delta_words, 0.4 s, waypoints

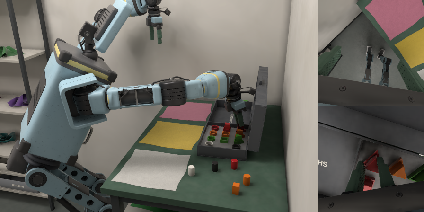R 336 641 1350, 26 96 6, 22 0 -98, 24. L -33 325 1763, 0 100 0, 34 0 -94, 110. Base. Camera 718, -2 37 93, 100 5 0

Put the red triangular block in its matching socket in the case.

R down 11 close 6 L right 0 tipaway 0
